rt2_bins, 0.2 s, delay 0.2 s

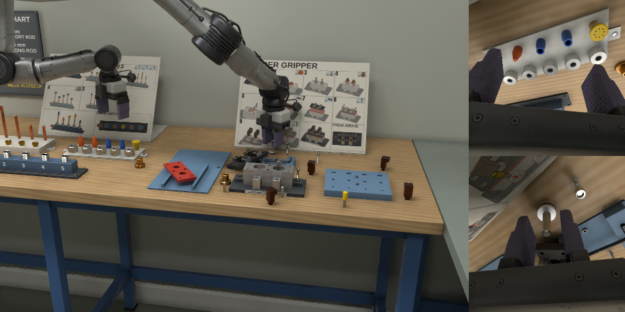R 488 -436 46, 0 0 -100, -2 -100 0, 32. L 200 -11 125, 0 0 -100, 0 -100 0, 94. Base. Camera -745 -1335 573, 71 61 -36, 65 -76 0

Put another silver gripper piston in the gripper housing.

0 128 128 128 128 128 128 255 128 128 128 128 128 128 0 128 128 128
